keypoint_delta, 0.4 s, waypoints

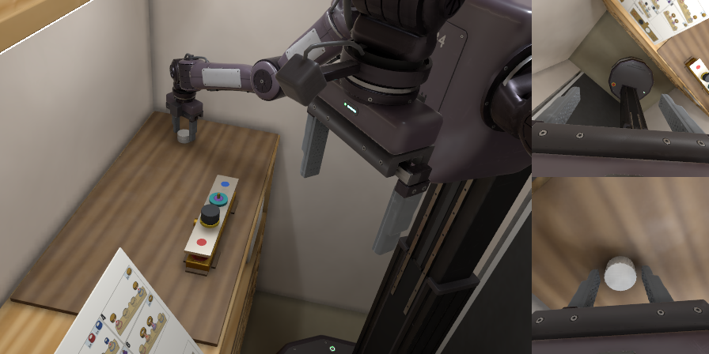R -169 770 1191, 0 100 0, 80 0 -60, 57. L 110 277 336, 0 100 0, -49 0 87, 110. Base. Camera 809, 7 61 79, 99 -11 0

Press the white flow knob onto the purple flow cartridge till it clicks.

R499506500524501484478501517 L500500500500499500500501500 B500500500
